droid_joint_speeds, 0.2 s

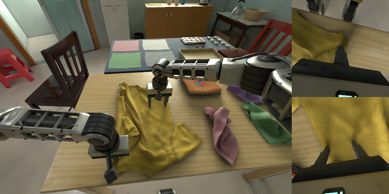R joints 81 23 -101 75 -94 74 -126, 506 -108 779, 0 0 -100, 1 100 0, 70. L joints 69 34 -99 129 63 -85 97, 270 85 776, 0 0 -100, 1 100 0, 0. Torso joints 360. Base. Head -6 46. Camera 120 -8 1234, 69 -7 -72, -10 -99 0

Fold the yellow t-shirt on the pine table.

[0.00, -0.02, 0.00, -0.04, 0.01, 0.00, -0.03, 0.36, 0.00, 0.00, 0.00, 0.01, -0.01, 0.00, 0.01, 1.00, 0.000, 0.000, 0.000, 0.00, 0.00, 0.00]
